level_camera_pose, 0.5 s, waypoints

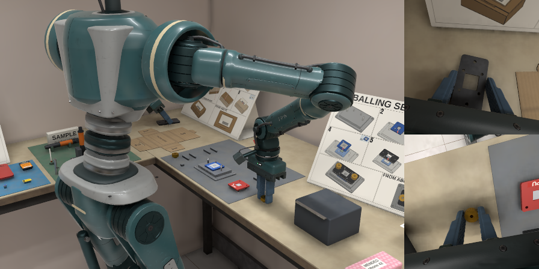R 166 624 1141, -1 100 0, -54 0 84, 23. L -159 624 1838, 53 83 20, 35 0 -94, 51. Base. Camera 638, -1 35 93, 100 2 0
R542656535499600500446500584023 L460656709553583520535500406051 B500500500

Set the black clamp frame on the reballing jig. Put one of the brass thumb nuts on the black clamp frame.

R540640544499600500435500576018 L466644694556582509517500401045
